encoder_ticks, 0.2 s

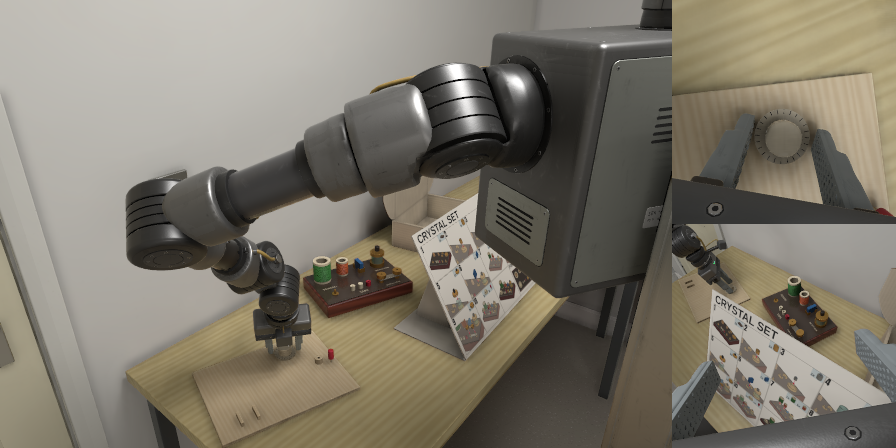R joints 53 52 -38 123 -64 5 -111, 494 -161 401, 25 80 -54, 97 -21 14, 110. L joints 48 63 -97 101 -21 -32 -81, 443 412 30, 40 -5 -92, -13 -99 0, 48. Torso joints 890. Base. Camera -420 532 709, 87 -25 -42, -29 -96 -3
2653,2637,1620,3445,1324,2101,786,110,2597,2765,939,3198,1808,1683,1129,48,890,0,0,2048

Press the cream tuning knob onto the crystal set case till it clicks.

2653,2637,1620,3444,1324,2101,785,110,2594,2763,939,3194,1814,1685,1126,48,890,0,0,2048
